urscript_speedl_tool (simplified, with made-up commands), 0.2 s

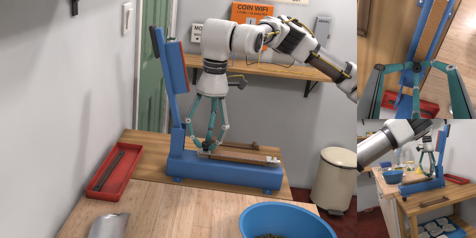R 110 450 912, 0 100 0, -31 0 -95, 19, tips 0 -15 199, 15 8 199, -14 7 199. Camera 545, 3 39 92, 100 -8 0

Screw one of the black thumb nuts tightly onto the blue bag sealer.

speedl(in_tool([0.002, 0.002, -0.001, 0.00, 0.02, 2.16]), a=5)
rq_move(248)
set_thumb([0.000, -0.005, -0.002])
set_index([0.000, 0.000, 0.000])
set_middle([0.000, 0.000, 0.000])
